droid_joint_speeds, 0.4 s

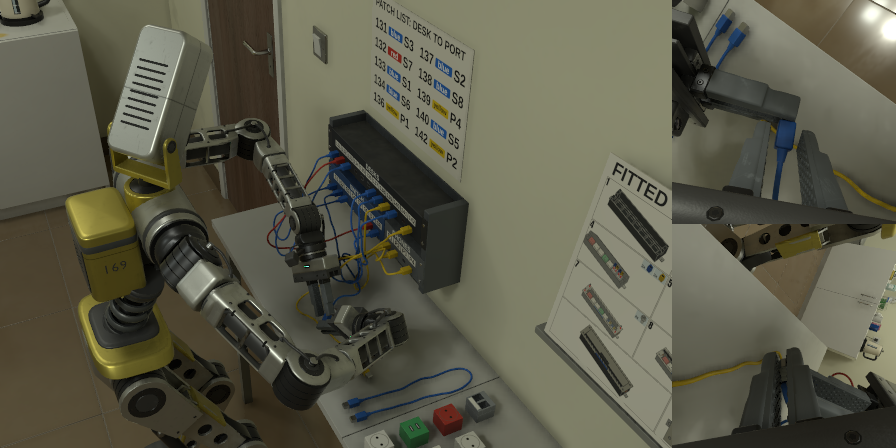R joints 41 64 -61 94 -49 79 143, 333 -201 80, -35 80 -49, -57 23 79, 7. L joints 87 5 -105 95 91 -39 111, 346 -173 103, -7 -58 -81, -40 76 -51, 24. Torso joints 376. Base. Camera -209 -1341 1245, 37 73 -57, 89 -45 0

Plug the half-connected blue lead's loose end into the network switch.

[0.00, 0.00, 0.00, 0.00, 0.00, 0.00, 0.00, 1.00, -0.06, -0.04, -0.01, -0.09, 0.00, 0.01, -0.06, 0.78, 0.000, 0.000, 0.000, 0.000]
